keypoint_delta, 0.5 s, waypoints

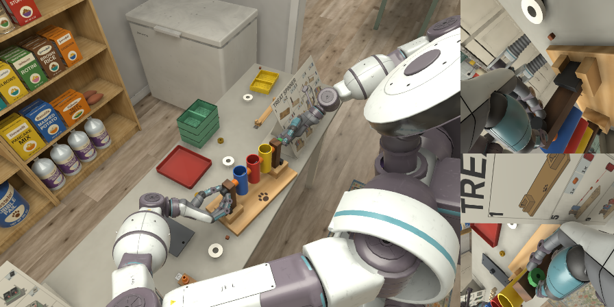R 155 922 847, -69 0 -72, -25 94 24, 1, tips 6 44 153, 38 75 155, 9 54 89. L -82 924 600, 69 0 72, -63 -49 60, 18, tips 22 -36 153, 34 -74 154, 9 -76 154. Base. Camera 1907, -4 76 65, 100 6 0

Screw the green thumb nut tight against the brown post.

R500500500499504501501495498t518504497i488495497m500500500 L500500500509507491491493509t502480494i498510496m499509496 B500500500
